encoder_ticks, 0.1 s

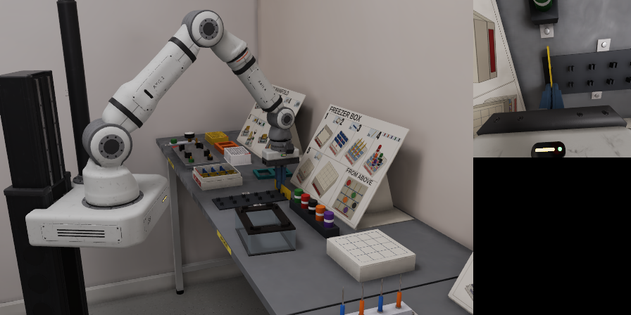R joints -33 40 104 0 37 98, 511 288 883, -1 0 -100, -91 -42 1, 1. Torso joints 530. Base. Camera 554 -1178 1410, -12 95 -28, 99 12 -3
1677,2505,3226,2049,2465,3161,1,530,0,0,2048

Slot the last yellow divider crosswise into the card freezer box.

1677,2489,3229,2049,2478,3161,0,530,0,0,2048
